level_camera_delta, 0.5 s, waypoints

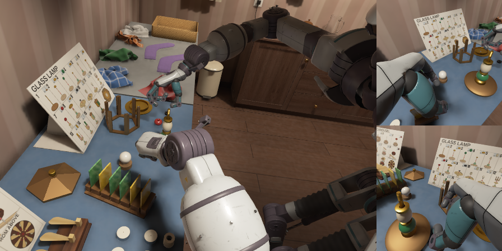R -20 599 874, 0 90 -43, -99 -5 -11, 29, tips 24 24 133, 24 93 135, 9 55 93. L -12 559 543, 16 90 40, 92 1 -39, 27, tips 22 -25 153, 22 -91 155, 9 -55 92. Base. Camera 1481, 8 61 79, 99 -14 0

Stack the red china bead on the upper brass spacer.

R476580580501495496499t500499500i500499500m500500499 L500500500500500500501t500500500i500500500m500500500 B500500500
